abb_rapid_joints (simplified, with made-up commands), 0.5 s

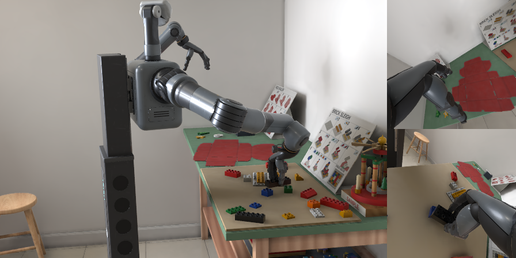R joints 29 74 -45 109 107 -60 -69, 459 -244 68, 0 0 -100, -8 100 0, 25, tips 16 24 123, 25 66 125, 6 66 124, -13 42 57. L joints -28 73 70 126 93 -96 15, 363 486 447, 0 0 -100, -100 0 0, 96, tips 17 13 122, 29 -106 123, 6 -107 125, -18 -107 121. Torso joints 680. Base. Camera -284 -1769 629, 26 94 -21, 96 -27 -3
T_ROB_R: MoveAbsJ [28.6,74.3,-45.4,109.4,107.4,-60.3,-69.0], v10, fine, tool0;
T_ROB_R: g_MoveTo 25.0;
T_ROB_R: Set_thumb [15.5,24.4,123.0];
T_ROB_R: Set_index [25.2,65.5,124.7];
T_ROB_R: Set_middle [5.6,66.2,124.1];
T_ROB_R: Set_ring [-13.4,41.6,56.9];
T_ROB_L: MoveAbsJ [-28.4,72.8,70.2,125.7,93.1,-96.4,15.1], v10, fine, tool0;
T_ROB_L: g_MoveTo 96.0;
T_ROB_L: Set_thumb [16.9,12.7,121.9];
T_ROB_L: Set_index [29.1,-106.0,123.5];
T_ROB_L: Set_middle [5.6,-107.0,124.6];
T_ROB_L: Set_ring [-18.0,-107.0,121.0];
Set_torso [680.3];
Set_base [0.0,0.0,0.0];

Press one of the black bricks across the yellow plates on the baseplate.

T_ROB_R: MoveAbsJ [30.4,67.9,-52.4,118.3,81.6,-45.9,-30.2], v200, fine, tool0;
T_ROB_R: g_MoveTo 10.3;
T_ROB_R: Set_thumb [21.6,64.5,105.3];
T_ROB_R: Set_index [23.2,43.9,116.5];
T_ROB_R: Set_middle [5.6,48.3,116.0];
T_ROB_R: Set_ring [-13.2,41.1,57.2];
